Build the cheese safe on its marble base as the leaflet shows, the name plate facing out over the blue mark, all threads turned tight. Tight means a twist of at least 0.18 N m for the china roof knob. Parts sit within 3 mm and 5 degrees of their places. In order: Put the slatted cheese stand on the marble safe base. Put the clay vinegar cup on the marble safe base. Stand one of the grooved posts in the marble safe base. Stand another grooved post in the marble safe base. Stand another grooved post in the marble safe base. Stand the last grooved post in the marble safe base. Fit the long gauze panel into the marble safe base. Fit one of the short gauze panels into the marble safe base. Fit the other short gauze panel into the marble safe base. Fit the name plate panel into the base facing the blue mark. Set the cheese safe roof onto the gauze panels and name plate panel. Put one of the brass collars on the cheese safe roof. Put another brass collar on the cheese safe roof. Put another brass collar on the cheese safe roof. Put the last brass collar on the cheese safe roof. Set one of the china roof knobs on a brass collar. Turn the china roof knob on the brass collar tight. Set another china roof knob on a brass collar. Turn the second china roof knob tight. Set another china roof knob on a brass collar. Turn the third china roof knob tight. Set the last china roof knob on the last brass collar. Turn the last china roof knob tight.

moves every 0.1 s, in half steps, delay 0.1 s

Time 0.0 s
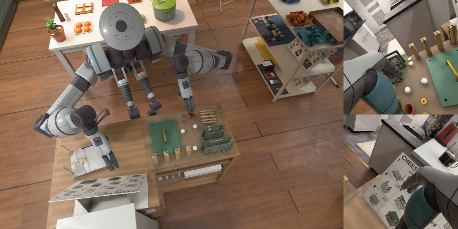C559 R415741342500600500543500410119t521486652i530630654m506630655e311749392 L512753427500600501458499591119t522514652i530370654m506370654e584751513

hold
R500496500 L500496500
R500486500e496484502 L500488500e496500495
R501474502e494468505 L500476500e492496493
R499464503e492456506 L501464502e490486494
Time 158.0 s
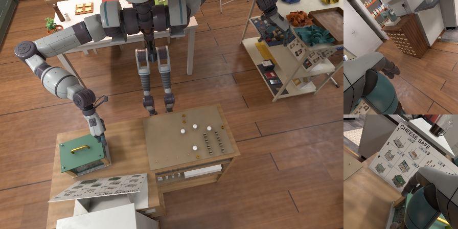C559 R399758377499600501525501403042t522516648i522605654m508554593e299688470 L648703496500600500404500528119t522514652i530370654m506370654e592645616

R615530553503484501500t501506492i503491485
R616532555503484501500t500507497i502492490
R616532555504484503500i501492495e557528426
R615532553504484503500t500501499i500497499e565526422
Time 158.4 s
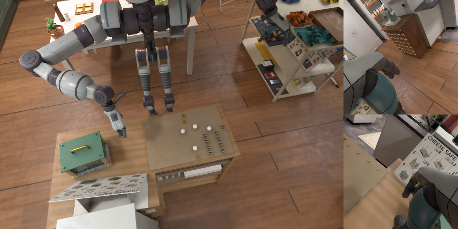C559 R423765389498600502536503407026t524526634i525591636m508554593e308694456 L647703496500600500404500528119t522514652i530370654m506370654e592645616

R615532553503484501500i500497500e573532425
R616534555503484501500t500499500e578536427
R615530553503484501500t500503500e587536427
R615530553503484501500t500502500i500498499e593538431
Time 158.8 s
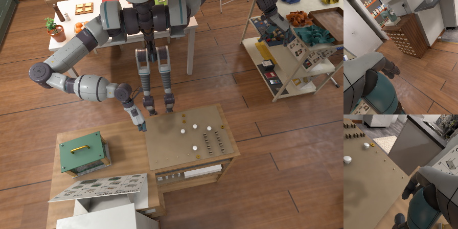C559 R448772401496600504546505411022t524527633i525586635m508554593e323700440 L648703496500600500404500528119t522514652i530370654m506370654e592645616

R616532555503484501500t500500499i500499500e599542434
R615530553503484501500t500499500e605540441
R614532556503486501500t500501500i500501500e609540445
R616530555503484501500e612538452
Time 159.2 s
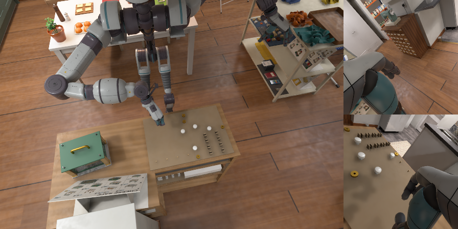C559 R472778412494600506556508418020t524529633i525585635m508554593e344709425 L647703496500600500404500528119t522514652i530370654m506370654e592645616

R615532553503484501500e616540459
R615530553502484499500e618538468
R608536552502486499500e611538477
R596538547502488499500e600536487
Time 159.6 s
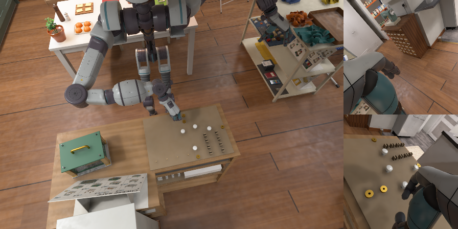C559 R497785424493599507565510425019t524530633i525586635m508554593e370717416 L648703496500600500404500528119t522514652i530370654m506370654e592645616

R569538533502490499500
R540540518502494499500
R515528508
R503512501
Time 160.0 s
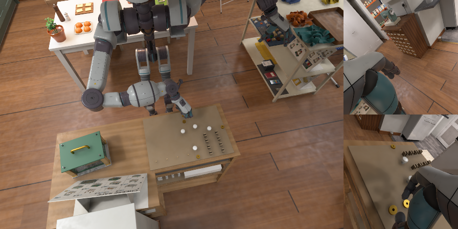C559 R513793432491599508570512430019t524530633i525586635m508554593e386724415 L648703496500600500404500528119t522514652i530370654m506370654e592645616

hold
hold
R500518500
R500534500
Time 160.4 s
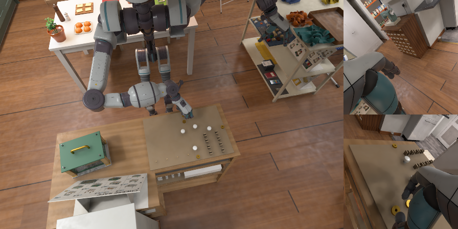C559 R513795432492599508570511430019t524530633i525586635m508554593e386725415 L647703496500600500404500528119t522514652i530370654m506370654e592645617

R498538501e498516505
R499526498
R499516498
hold
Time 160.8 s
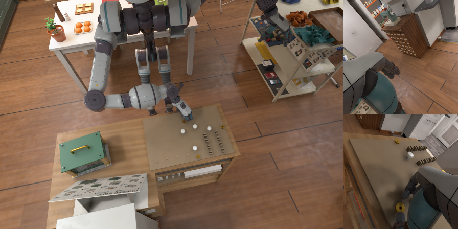C559 R513801432492599508570511430019t524530633i525586635m508554593e387728416 L647703496500600500404500528119t522514652i530370654m506370654e592645617

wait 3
R500502500i500500501
R500504500
hold
hold
Rt500503500i500497500
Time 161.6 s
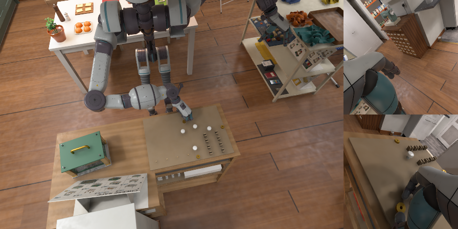C559 R513802431493599508570511430019t524530633i525585635m508554593e386729417 L647703496500600500404500528119t522514652i530370654m506370654e592645617

Rt500505500i500495500
hold
Ri501496500
Rt500502500i501496500
Ri501496500
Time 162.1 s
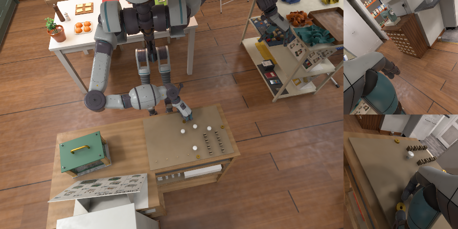C559 R513802431493599508570511430012t524535633i526581635m508554593e386729417 L648703496500600500404500528119t522514652i530370654m506370654e592645617

Rt500497500i500496500
Rt500496500i500496500
Ri500496500
Ri501496501
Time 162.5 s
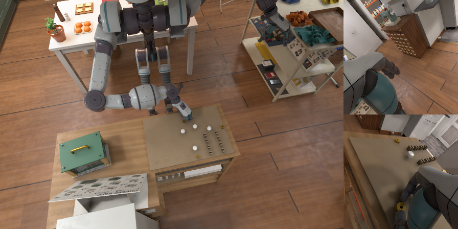C559 R513802431492599508570511430011t524534633i526577635m508554593e386729417 L648703496500600500404500528119t522514652i530370654m506370654e592645617

Ri501496501
Ri501496500
Ri500495500
Ri500495500
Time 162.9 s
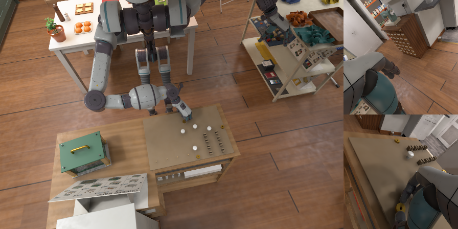C559 R513802431492599508570511430011t524532633i527573635m508554593e386729417 L647703496500600500404500528119t522514652i530370654m506370654e592645617

Ri500495500
Rt500501500i500500499
Rt500504499i500499498m500500498
R499502503500498500500t500505499i500497498m500499496
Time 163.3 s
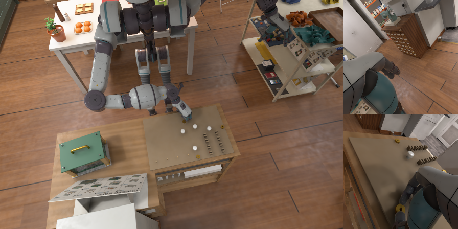C559 R513802431492599508570511430009t524532633i527570635m508554593e386729417 L648703496500600500404500528119t522514652i530370654m506370654e592645617

R500502500t500503499i500497499
Ri501496498m500500496
Rt500502499m500500496
Rm500500496
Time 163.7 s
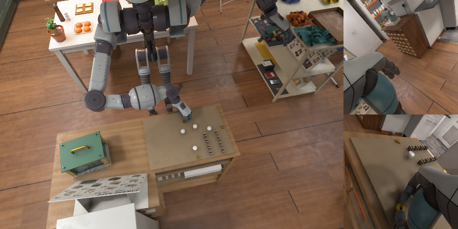C559 R513802432492599508571511430008t524534633i527571635m508554588e386729417 L647703496500600500404500528119t522514652i530370654m506370654e592645617

Rm500500496
R500498500
R500492500m500500496
R496478497
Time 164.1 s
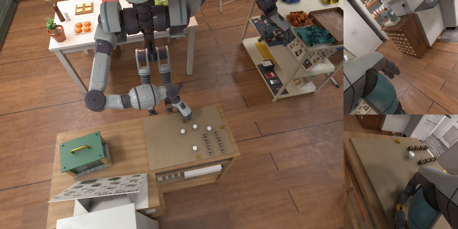C559 R513802432492599508571511430008t524534634i527571635m508554583e386729417 L647703496500600500404500528119t522514652i530370654m506370654e592645617

R489460492500502500500t500502498m500501497
R467454478500504500500e465464492
R437456457500508500500e433458499
R413462440500510500500m500501499e406456508
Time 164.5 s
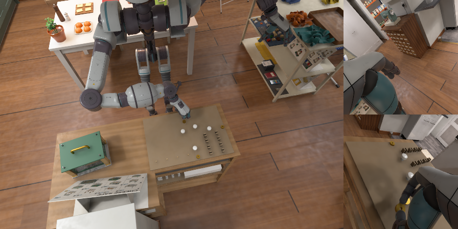C559 R508794429493599508569511429008t524534634i527571635m508555580e383724415 L648703496500600500404500528119t522514652i530370654m506370654e592645617

R399466433500512500500e395456517
R395468431500512500500e393456523
R397466430500514500500e397456530
R397466430500514500500e401456534
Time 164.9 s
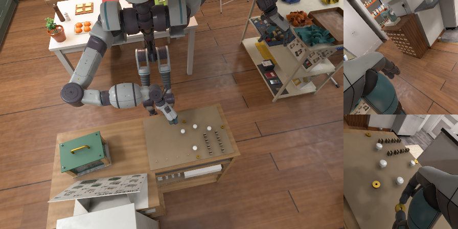C559 R487787414494599508563510423008t524534634i527571635m508556579e361715419 L647703496500600500404500528119t522514652i530370654m506370654e592646617

R397464430501512502500e406454539
R397468430501512502500e409458542
R396466428500514500500e417458545
R397468430500514500500e422460546
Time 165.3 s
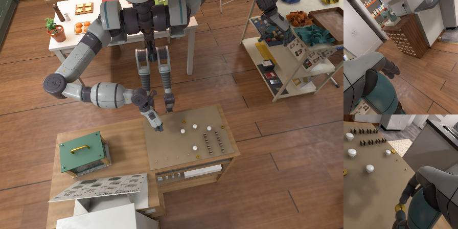C559 R465779399494599509555510417008t524534634i527571635m508556579e341706427 L648703496500600500404500528119t522514652i530370654m506370654e592645617

R397466430501512502500e430462547
R397466430501512502500e436464547
R397468430500514500500e440468547
R397468430500514500500e447470546
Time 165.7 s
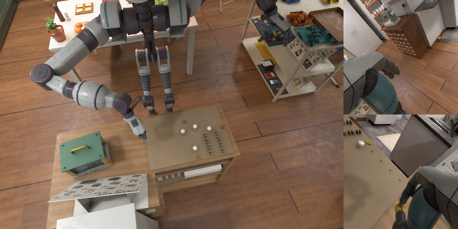C559 R443773384495599509547511412008t524534634i527571635m508556579e325698437 L648703496500600500404500528119t522514652i530370654m506370654e592645617

R397466430500512500500e455472544
R396466428500512500500e463472538
R394468429501514502500
R397468430499514503500
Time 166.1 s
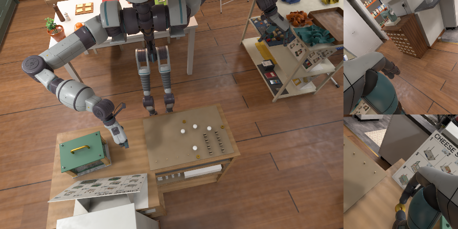C559 R420765369496599510539511408008t524534634i527571635m508556579e315692447 L647703496500600500404500528119t522514652i530370654m506370654e592645617

R397464430498514501500
R401470433500512500500e480482523
R405478437500512500500e485484519
R427492451498508501500
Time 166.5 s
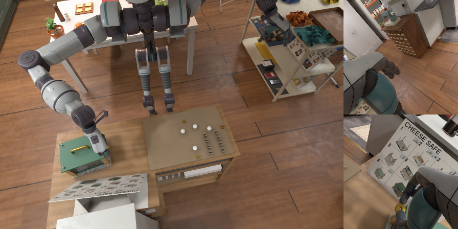C559 R399759355497599511530511405008t524534634i527571635m508556579e310688453 L647703496500600500404500528119t522514652i530370654m506370654e592646617

R454514469498506501500
R477524484
hold
hold
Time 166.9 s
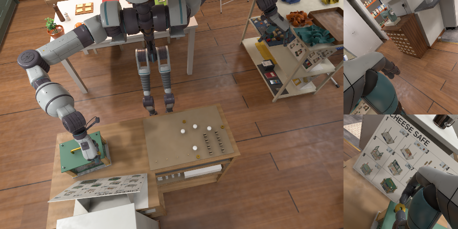C559 R390761349498599511526511404008t524534634i527571635m508556579e309688454 L647703496500600500404500528119t522514652i530370654m506370654e592645617

hold
hold
R502506499503500501500
R501512497
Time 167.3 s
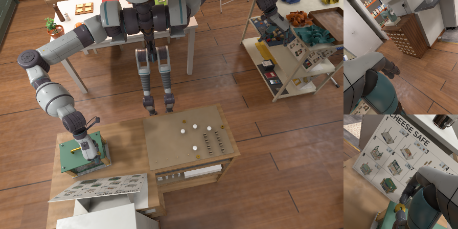C559 R390761349497599510526511404008t524534634i527571635m508556579e309688455 L648703496500600500404500528119t522514652i530370654m506370654e592645617

R502514499502500499500
R500514500
R500514500
R500514500
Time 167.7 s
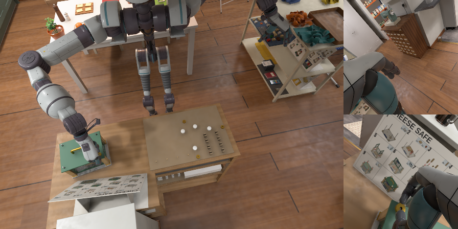C559 R390764348497599512526512404008t524534634i527571635m508556579e309689454 L648703496500600500404500528119t522514652i530370654m506370654e592645617

R500516500
R500516500t500503498i500496499
hold
hold
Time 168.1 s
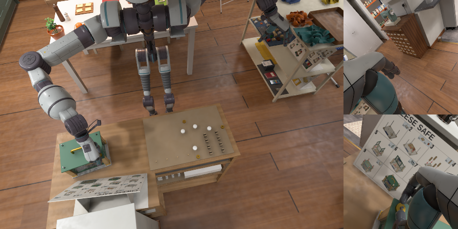C559 R390767349498599512526512404008t524535633i527571636m508556579e309691454 L648703496500600500404500528119t522514652i530370654m506370654e592645617

hold
R500504500t500501499i500498499
Rt500499500i500499500
Ri500501500
R500498500t500499500
R500478500t500499500i500502500
R507458501500498500500t500498500i500502500
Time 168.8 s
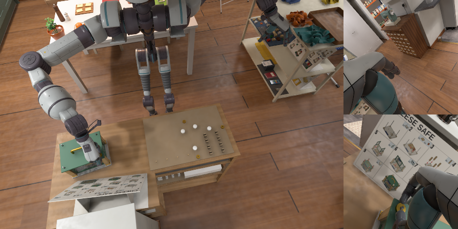C559 R390767349498599512526512404010t524534633i527572636m508556579e310691454 L648703496500600500404500528119t522514652i530370654m506370654e592645617

R543458501500492500500t500495500i499507500m500499505e512482483
R582478505500486500500t500492501i498512499m500498509e530490461
R609504505500482500500t500495500m500498509e542504449
R618526505500480500500t500499500i499506500m500500507e549516445
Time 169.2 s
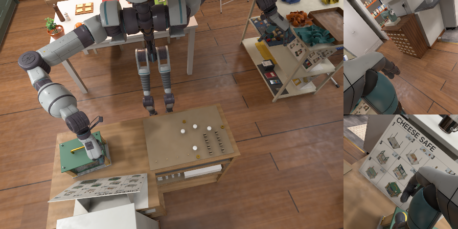C559 R399760349497599511531511406018t524529634i526579635m508554584e312688450 L647703496500600500404500528119t522514652i530370654m506370654e592645617

R622530505498478501500t500502499m500501505e556518442
R623530507497478499500t500503500e561518442
R622532508499478498500t500503500m500500502e564522444
R623528507499478498500e571520444
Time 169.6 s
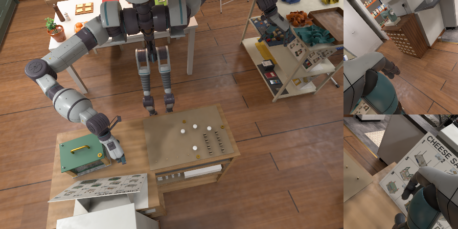C559 R424766350495599510546511412021t524528633i525585635m508554592e324692438 L648703495500600500404500528119t522514652i530370654m506370654e592645616

R625528506499478498500t500502500m500500501e576520446
R623532507500480500500e580520446
R622530505497480499500e583522451
R622532508497478499500e586524454
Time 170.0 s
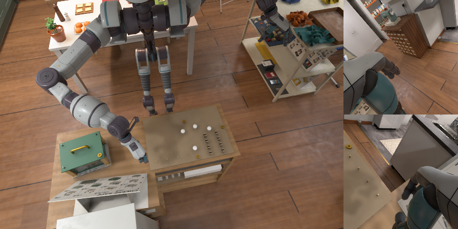C559 R451772352494599509559511420019t524531633i525585635m508554593e340696425 L648703496500600500404500528119t522514652i530370654m506370654e592645616

R622528508499478498500e590522456
R622530508500478500500e595524458
R623530507498478501500e598524464
R623530507497478499500e602522468
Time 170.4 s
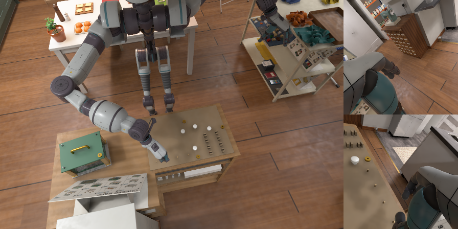C559 R477779353492599508571511431018t524531633i525585635m508554593e360701416 L647703496500600500404500528119t522514652i530370654m506370654e592645616

R623530507499480498500e606522475
R622530508500480500500e610524480
R622530505497478499500e613524485
R621530506497478499500e613524490
